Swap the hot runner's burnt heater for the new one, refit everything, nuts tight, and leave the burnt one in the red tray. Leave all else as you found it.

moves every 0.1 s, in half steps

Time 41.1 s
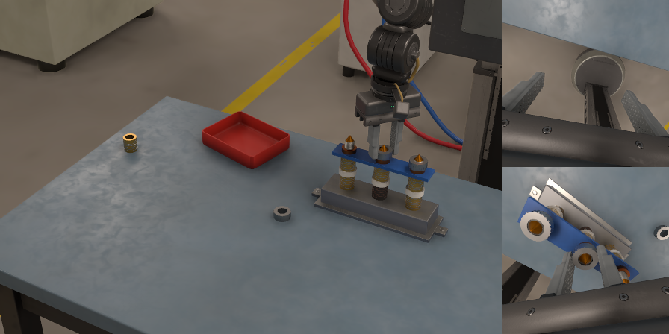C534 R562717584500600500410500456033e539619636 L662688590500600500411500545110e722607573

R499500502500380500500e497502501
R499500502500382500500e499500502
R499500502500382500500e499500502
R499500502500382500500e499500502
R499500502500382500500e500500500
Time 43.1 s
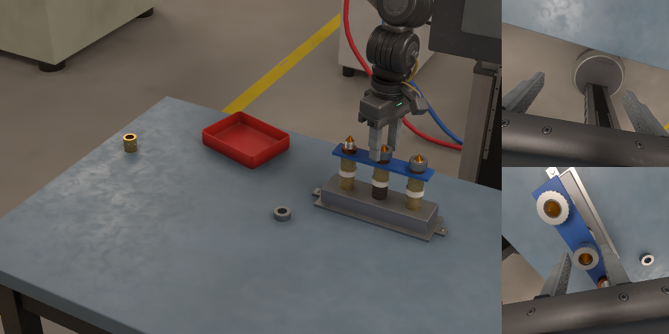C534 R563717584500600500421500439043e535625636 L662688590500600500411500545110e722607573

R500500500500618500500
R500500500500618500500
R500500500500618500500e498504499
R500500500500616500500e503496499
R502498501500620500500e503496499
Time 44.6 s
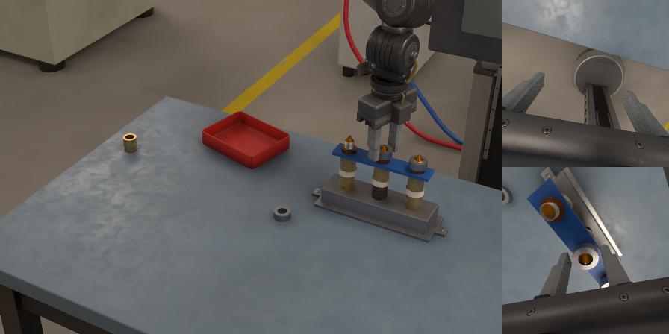C534 R562717584500600500584500555043e533629635 L662688590500600500411500545110e721607573

R500500500500620500500e497504501
R500500500500620500500e502496501
R500500500500610500484
R502498501500570500500
hold
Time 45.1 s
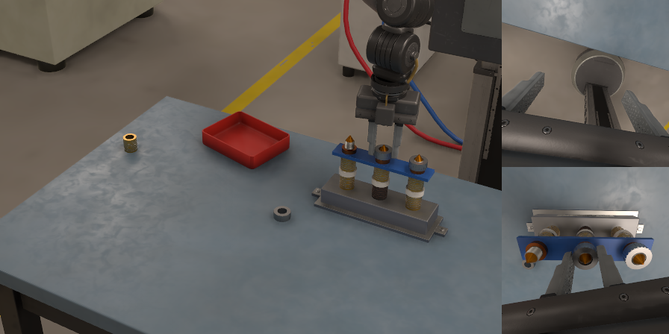C534 R562717584500600500597500474033e533630635 L662688590500600500411500545110e721607573

R500500500
hold
R500500500500500500493
R500500500500500500504
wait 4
R500500500500452500500e505486503
R500500500500404500500
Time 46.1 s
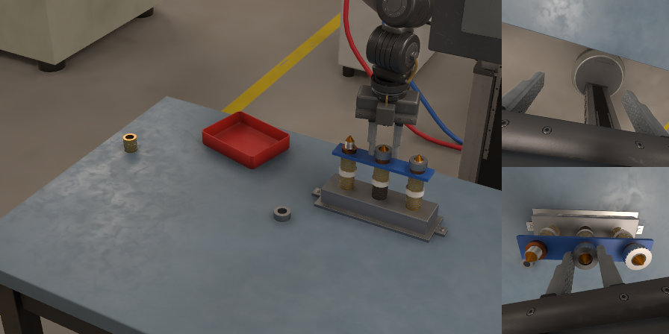C534 R562717584500600500597500476032e533629635 L662688590500600500411500545110e721607573

R500500500500384500500
R500500500500384500500e510476507
R500500500500382500500
R500500500500382500500
R500500500500380500500e517474504
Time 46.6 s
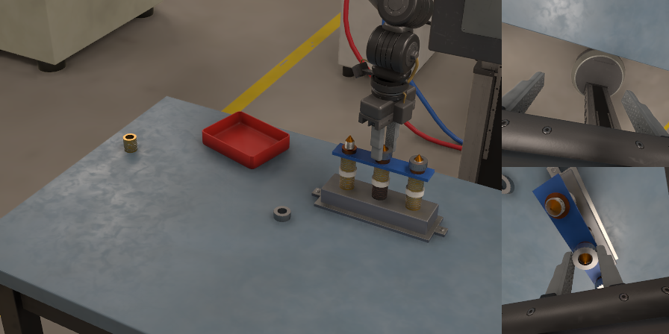C534 R563717584500600500561500579032e536623636 L662688590500600500411500545110e722607573

R500500500499382502500
R500500500499384502500e508488503
R500500500500382500500
R500500500500382500500e499500502
R500500500500382500500
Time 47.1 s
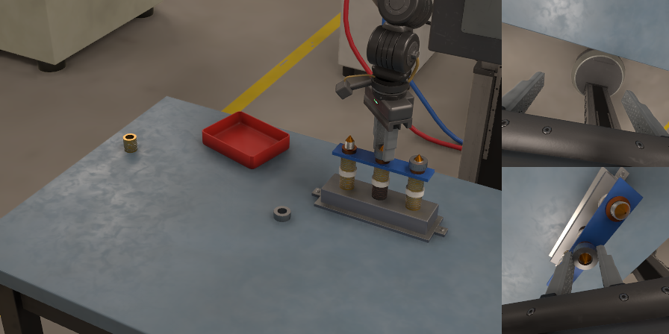C534 R563717584500600500460500591032e539620636 L662688590500600500411500545110e722607573

R500500500500382500500e497502501
R500500500499382502500
R500500500500382500500e497502501
R500500500500380500500
R500500500500380500500e497502501
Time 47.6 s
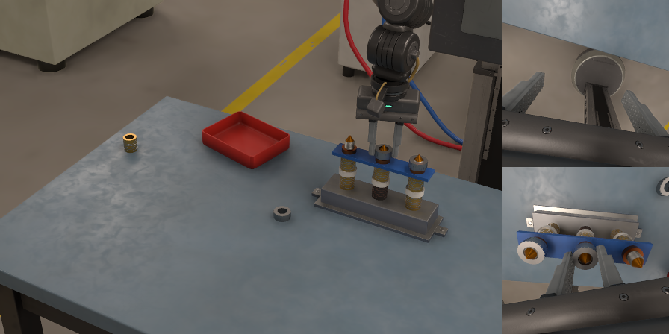C534 R562717584500600500400500507032e539619636 L662688590500600500411500545110e722607573

R500500500500382500500
R500500500500384500500e497502501
R500500500500384500500
R500500500500382500500e496504500
R500500500500380500500
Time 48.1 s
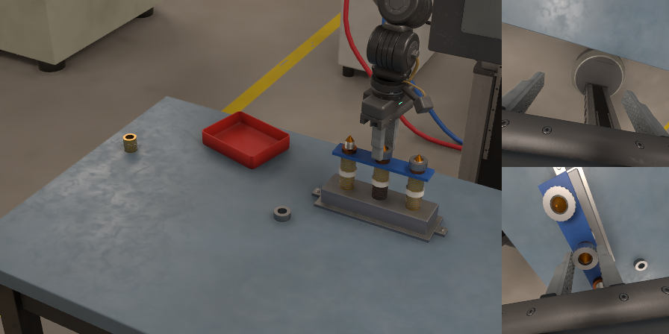C534 R562717584500600500446500416032e539619636 L662688590500600500411500545110e722607573

R500500500500382500500e496504500
R500500500500380500500
R500500500500380500500
R500498500500388500500
R500494500500432500500
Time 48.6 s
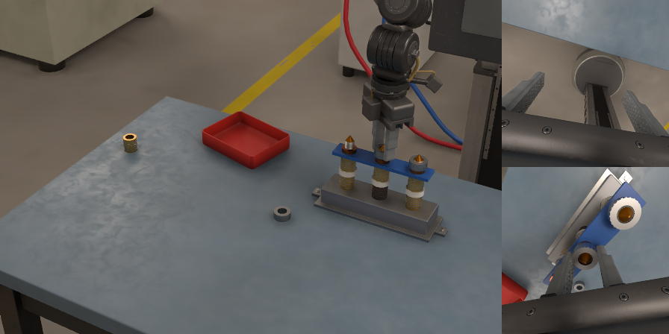C534 R562716584500600500539500408032e541617637 L662688590500600500411500545110e721607573

R500490500500474500500
R500492500500496500500
hold
hold
R500486500
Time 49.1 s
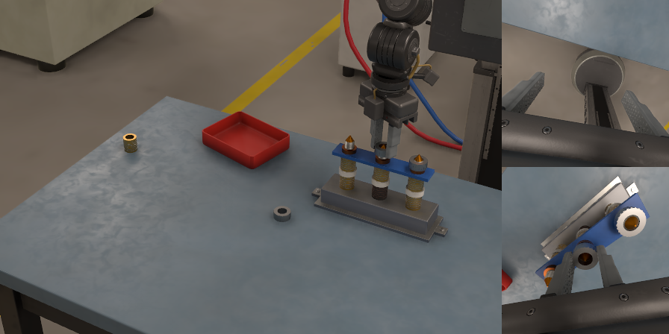C534 R562715584500600500557500418032e542616637 L662688590500600500411500545110e721607573

R500470500
R499454502500504500500
R499450502500510500500
R489462495500522500500
R475482486500538500500
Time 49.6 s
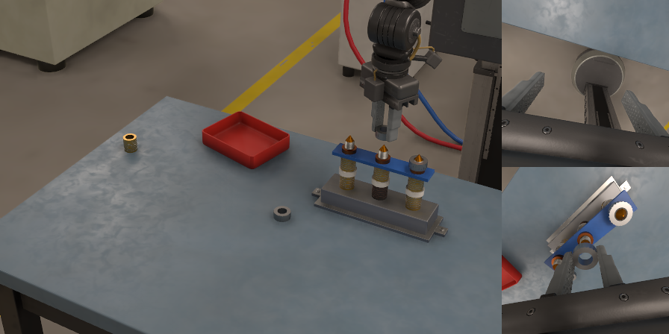C534 R562705584500600500550500414032e543611640 L662688590500600500411500545110e721607573

R458508477500566500500
R445526471500592500500
R440540468500610500500e465570477
R441546469500616500500
R445552471500616500500
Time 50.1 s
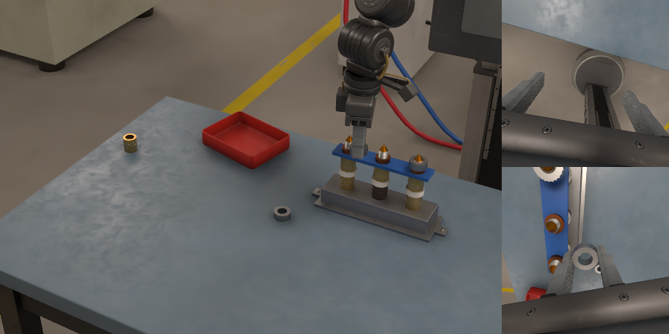C534 R550711577501600500480500402032e536624636 L662688590500600500411500545110e722607573

R451556473499616502500
R458564477499618502500
R464570482499618502500e489568481
R472574484500616500500e492570483
R479578489500616500500e494574484
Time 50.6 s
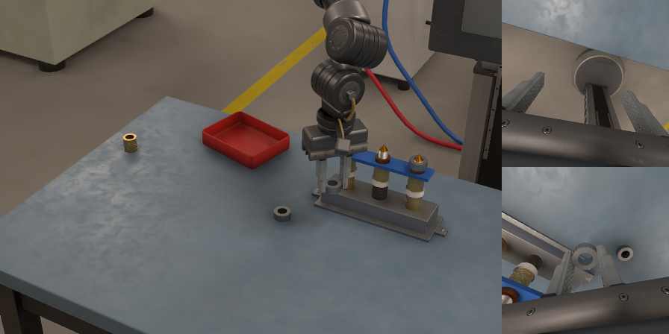C534 R538727571500600500404500471032e533642630 L662688590500600500411500545110e722607573

R487580491499616502500e493576488
R490578493499610502500e494574491
R495566497500574500500e494558494
R497554501500540500500
R500534500
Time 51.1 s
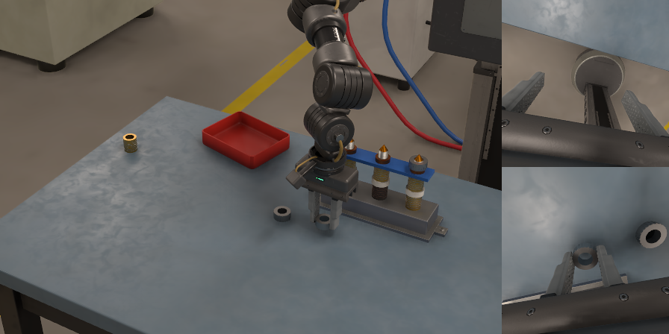C534 R535748569500600500417500555032e532659627 L662688590500600500411500545110e722607573

R500518500500504500500
R500506500
R502502501500500500516
hold
R500498500
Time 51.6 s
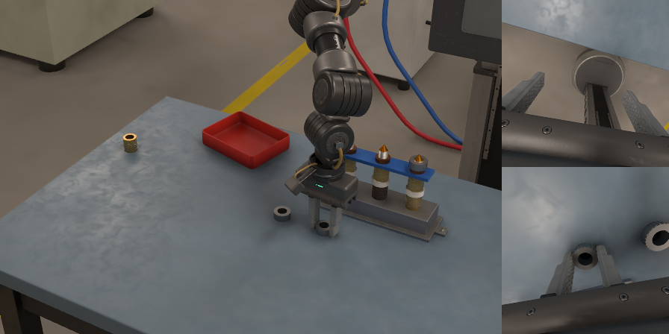C534 R535751569500600500418500557032e533661627 L662688590500600500411500545110e722607573

hold
hold
hold
R499488502
R499472502500506500500
R500446500500526500503e497462505
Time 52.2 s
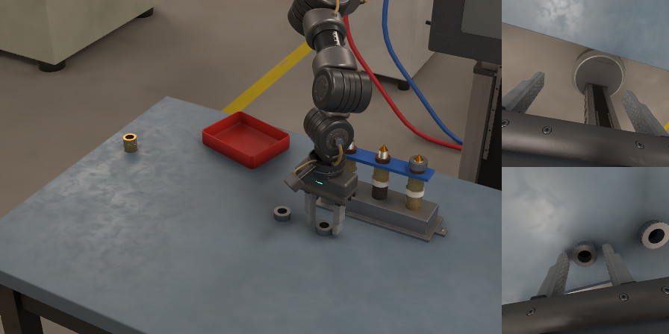C534 R535748569500600500419500558048e532659628 L662688590500600500411500545110e722607573

R503426499500550500500e500440507
R508408503500580500500e503424509
R514398504500604500500e510416511
R526398505500612500500e517416511
R539402506500614500500e521420511
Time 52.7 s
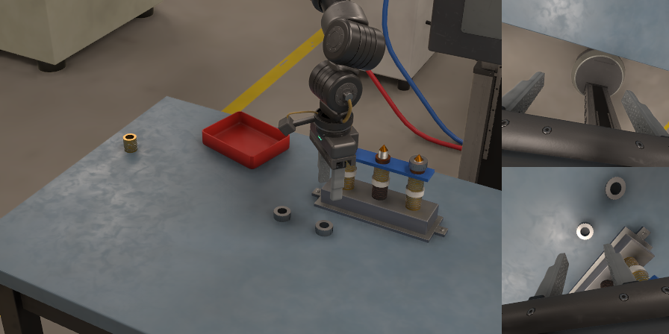C534 R537725570500600499479501598051e534640630 L662688590500600500411500545110e722607573

R555410507501614498500e527424510
R567420510501616498500e532430509
R578438512501612498500e530448505
R587450513501610498500e531458503
R591462514501608498500e536460499
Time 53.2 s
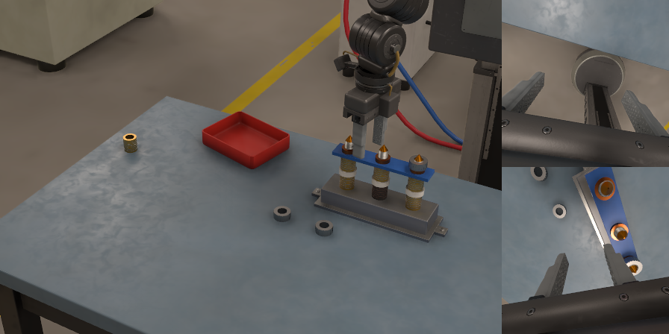C534 R556705572500600499573500569051e541624632 L662688590500600500411500545110e721607573

R591476514500606500500e538466496
R581496512500594500500e532482492
R566516509501578498500e522500488
R548536507501566498500e508522484
R533552505499558497500e499538480
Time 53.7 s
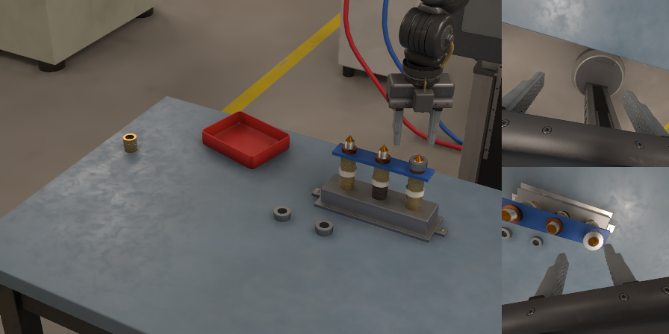C534 R575706575499600500600501496051e548621630 L662688590500600500411500545110e721607573

R517558504498538499500
R506550502500518500500
R502534501
R502518501500500500472
R500506500
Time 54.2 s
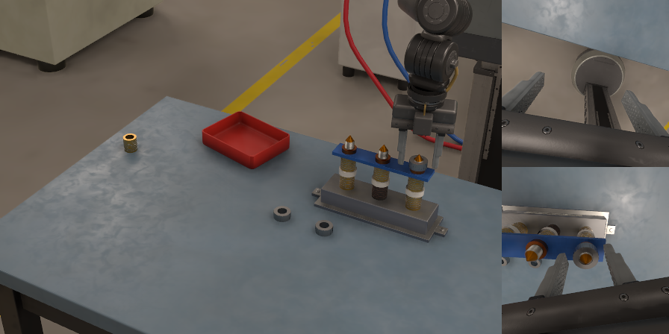C534 R578717576500600500598500478051e547629627 L662688590500600500411500545110e722607573

R500502500
hold
hold
hold
R500500500500452500500
R500500500500404500500
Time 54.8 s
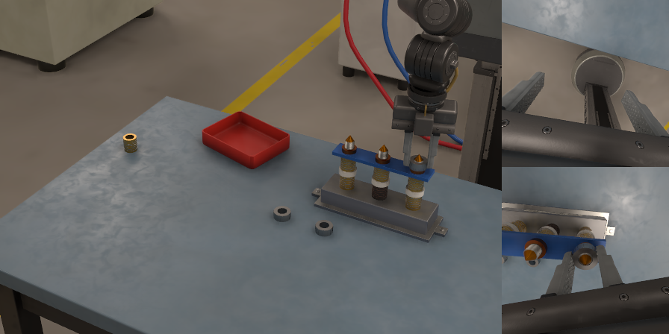C534 R578717576500600500598500481032e547628627 L662688590500600500411500545110e722607573

R500500500500382500500e513474506
R500500500500382500500
R500500500500382500500e518472505
R500500500500382500500
R500500500500382500500
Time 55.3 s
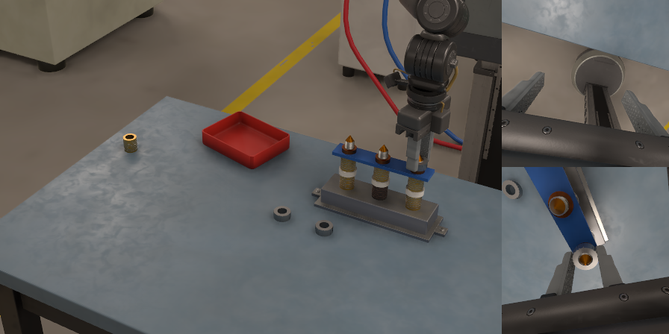C534 R578717576500600500556500583032e551622628 L662688590500600500411500545110e721607573

R500500500500382500500
R500500500500380500500e511490502
R502500501499380502500e503500499
R502500501499382502500
R501500503500382500500e503498499
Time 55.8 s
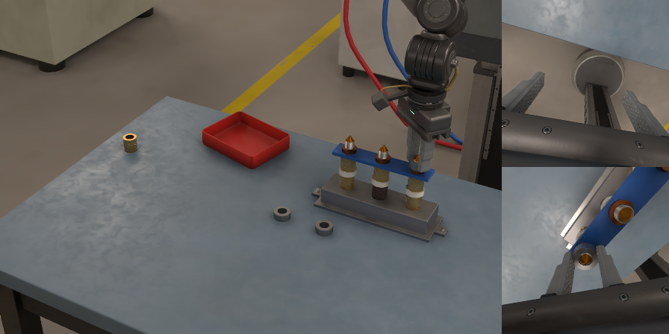C534 R578717575500600500453500588032e554619629 L662688590500600500411500545110e722607573

R501500503500382500500e496504500
R501500503500382500500e498502499
R501500503500384500500e500500500
R501500503499382502500e498504499
R501500503499382502500
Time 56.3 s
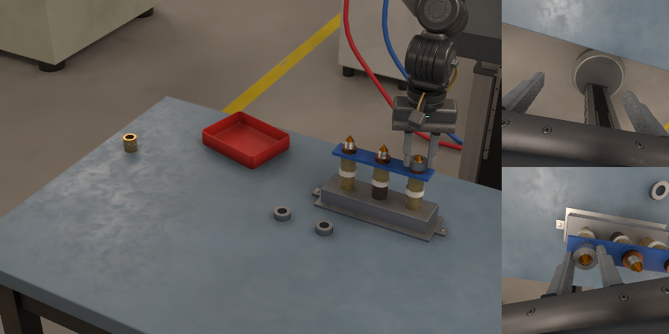C534 R578717575500600500400500501032e553619628 L662688590500600500411500545110e722607573

R499500502500382500500e500500500
R499500502500382500500e498502499
R499500502499384502500e500500500
R499500502499382502500e497500501
R499500502499382502500
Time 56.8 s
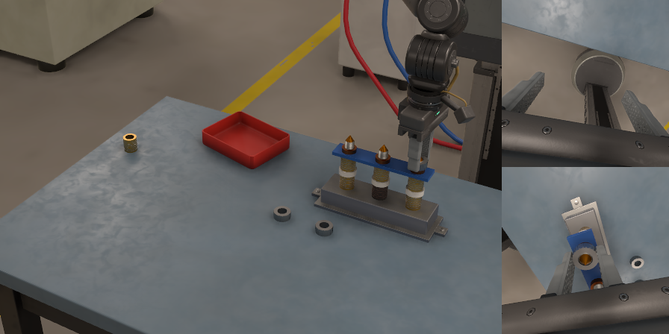C534 R578717575500600500443500418032e554619628 L662688590500600500411500545110e722607573

R499500502499382502500e500500500
R499500502499382502500e493506500
R499500502500382500500
R499500502500390500511
R499500502500428500500
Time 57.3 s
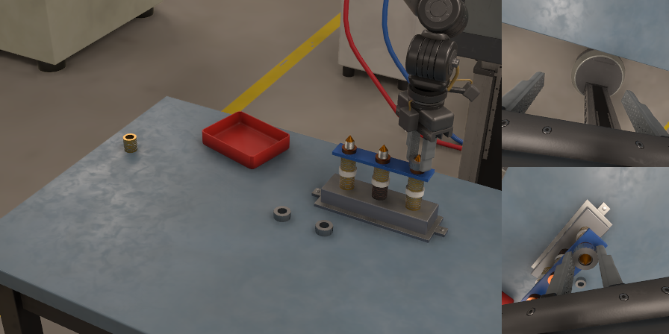C534 R578717576500600500552500415032e555618629 L662688590500600500411500545110e722607573

hold
hold
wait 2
R500500500
hold
hold
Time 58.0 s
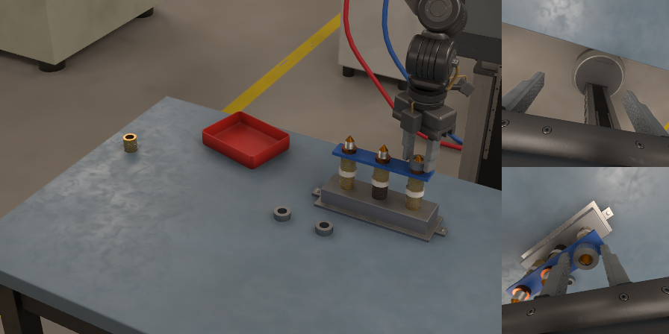C534 R578717576500600500562500422043e556617629 L662688590500600500411500545110e721607573

R500500500498548499500
R500500500498596499500
R500500500500616500500
R498500499500618500500
R500500500500618500500
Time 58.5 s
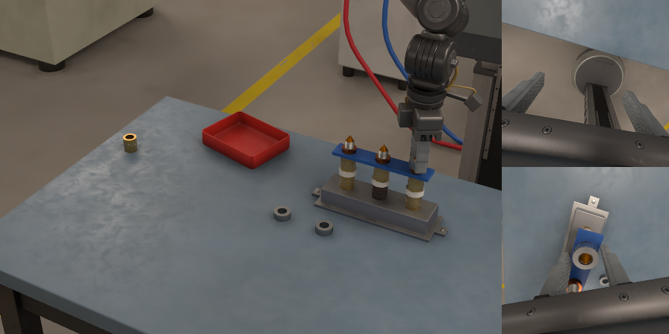C534 R578717576500600500491500400043e551622628 L662688590500600500411500545110e722607573

R500500500500618500500
R500500500500616500500
R500500500500620500500
R500500500500620500500
R500500500500618500500e492516497
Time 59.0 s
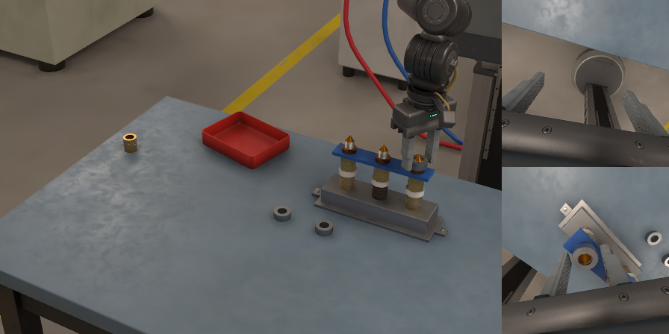C534 R578717576500600500408500461043e547629626 L662688590500600500411500545110e722607573

R502500501500618500500e497502501
R502500501500618500500e499500502
R502500501500620500500e499500502
R500500500500618500500e499498502
R498498499500618500500e499498502
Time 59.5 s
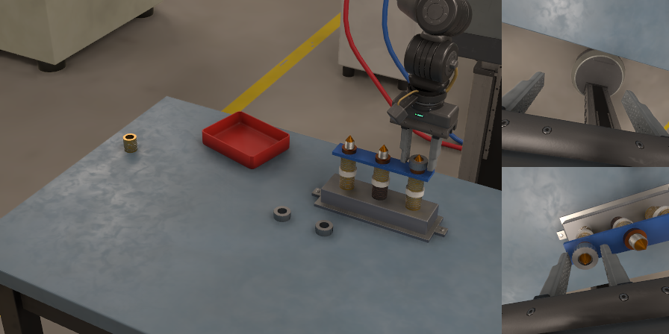C534 R578717576500600500422500562043e547629626 L662688590500600500411500545110e722607573

R500500500500618500500e499500502
R500500500500620500500e497502501
R500500500500620500500e499498502
R499500502500618500500e497502501
R500500500500618500500e499500502
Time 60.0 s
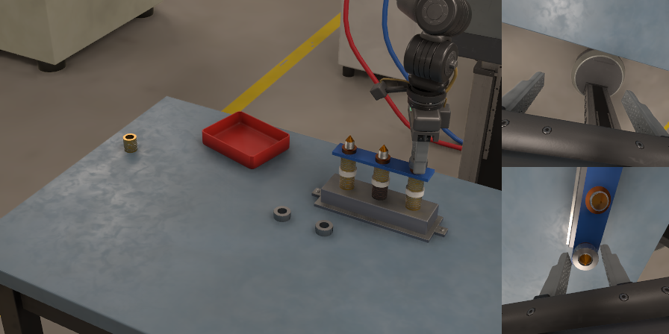C534 R578717576500600500507500600043e547630626 L662688590500600500411500545110e722607573

R500500500500618500500e500500500
R500500500500618500500e502496501
R502500501500618500500e497502501
R500498500500618500500e499500502
R500500500501618498500e496506500
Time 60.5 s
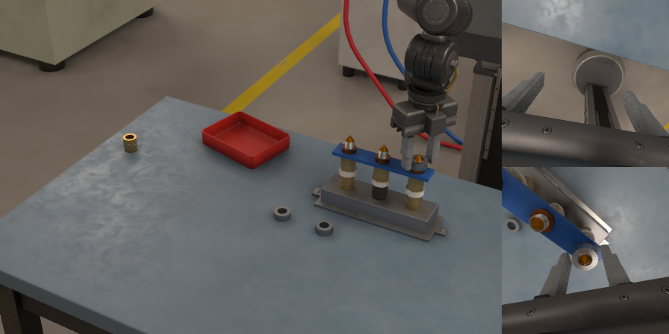C534 R578717576500600500595500531043e547630626 L662688590500600500411500545110e722607573

R500500500498612499483
R500500500500570500500
R499500502500526500500
hold
R499500502500500500500
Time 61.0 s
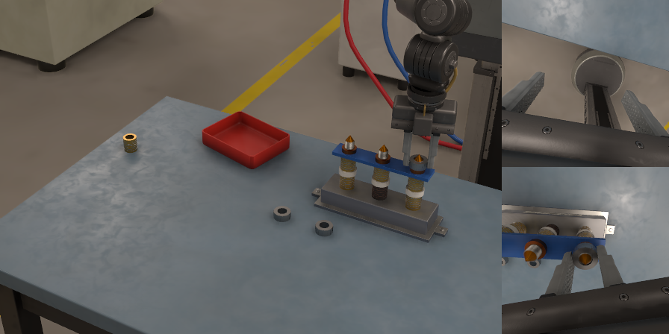C534 R578717576500600500598500479033e545632626 L662688590500600500411500545110e721607573

hold
R499500502500500500493
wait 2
R499500502500452500500
R499500502500404500500e511478505
R499500502500384500500
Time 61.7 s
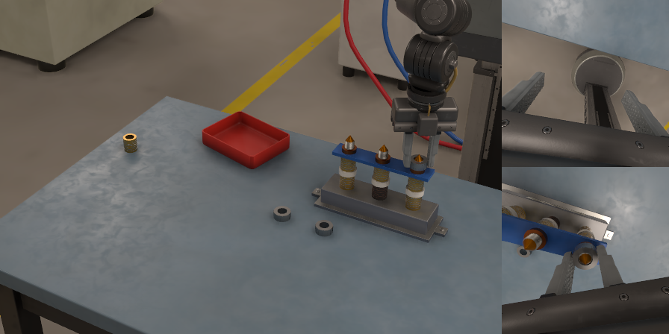C534 R578717576500600500600500501033e546630626 L662688590500600500411500545110e722607573

R499500502500382500500
R499500502499380502500e516472505
R499500502499380502500
R499500502499382502500
R499500502499382502500e518472505
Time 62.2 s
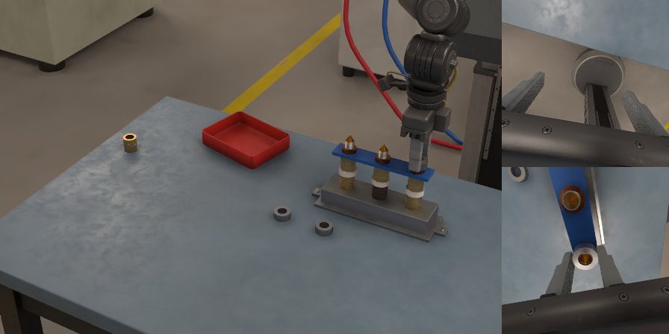C534 R578717576501600500537500593033e550624628 L662688590500600500411500545110e722607573

R499500502499382502500
R499500502499382502500
R499500502499380502500e509488504
R499500502499380502500e503496502
R499500502499382502500e501498503
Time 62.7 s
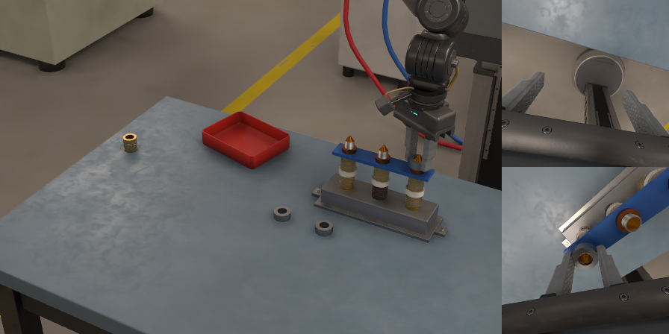C534 R578717576500600500435500576033e554619628 L662688590500600500411500545110e721607573

R499500502500384500500e499500502
R499500502500384500500e497500501
R500500500500382500500e500498500
R500500500500382500500e497500501
R500500500500380500500
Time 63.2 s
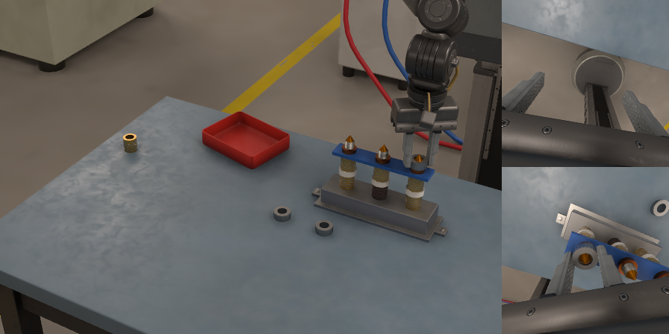C534 R578717576500600500402500479033e554619628 L662688590500600500411500545110e722607573

R500500500500382500500e501498503
R500500500500382500500e494504501
R500500500500382500500e497500501
R500500500500380500500e500498500
R499500502500382500500e497502501
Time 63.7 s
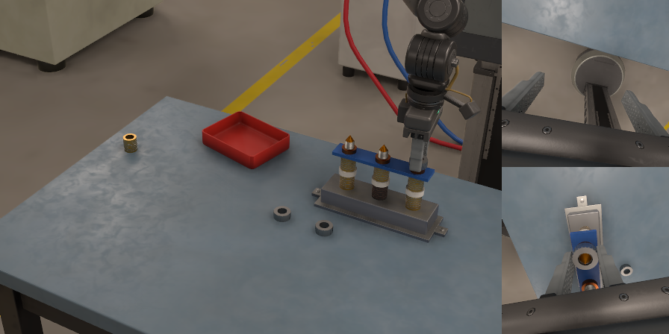C534 R578717576500600500472500404033e554619628 L662688590500600500411500545110e721607573

R499500502500382500500
R500500500500382500500
R499500502500392500510
R499500502500428500500
hold
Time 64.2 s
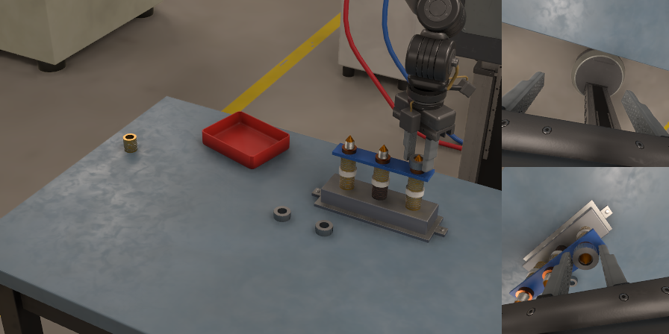C534 R578717576500600500561500420043e557616629 L662688590500600500411500545110e722607573

hold
hold
hold
R503498499500548500500
R503500499500596500500
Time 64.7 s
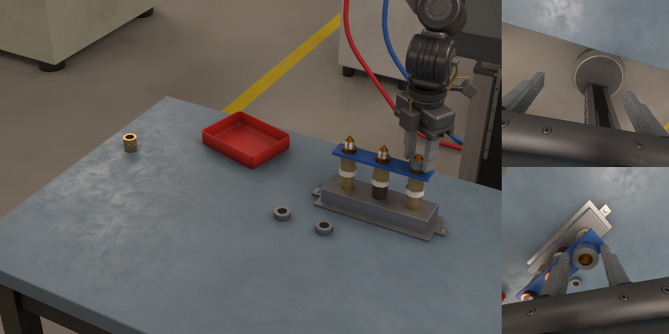C534 R578717576500600500543500410043e556616629 L662688590500600500411500545110e722607573

R498500499500616500500
R498500499500618500500
R500500500500618500500
R502500501500618500500
R502500501500618500500
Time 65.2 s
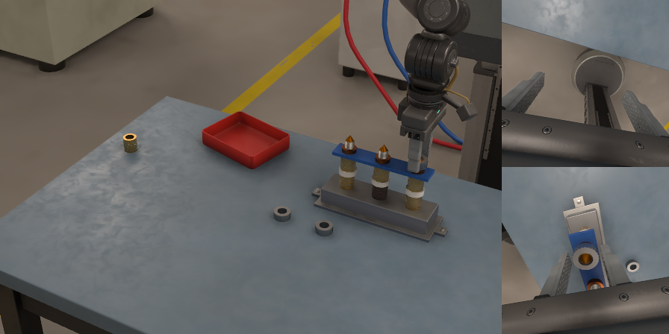C534 R578717576500600500441500419043e551623628 L662688590500600500411500545110e722607573

R500500500500618500500
R497500501500618500500
R497500501500618500500
R500500500500618500500e493514496
R502500501500618500500e499504497
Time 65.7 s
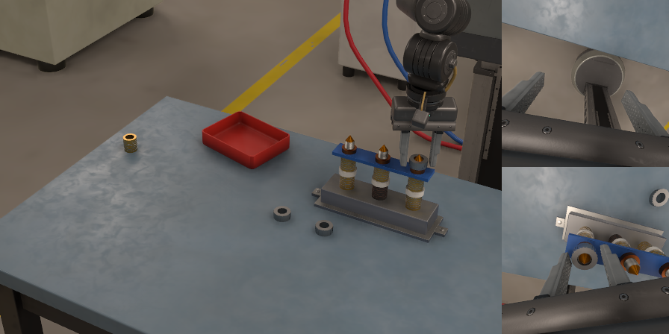C534 R577717575500600500401500513043e547629627 L662688590500600500411500545110e722607573

R502500501500618500500e504494500
R502500501500618500500
R500498500500616500500e500500500
R500500500500618500500e500500500
R500500500500618500500e504494500
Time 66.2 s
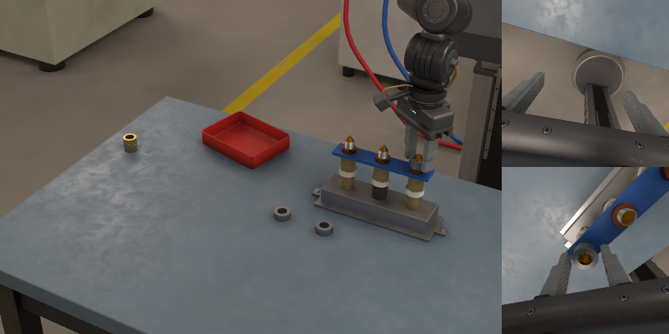C534 R578717576500600500465500594043e547629626 L662688590500600500411500545110e722607573

R500502500500618500500
R500500500500618500500e500500500
R500500500501620498500e499498502
R500498500500620500500e501494503
R499500502500618500500e497502501
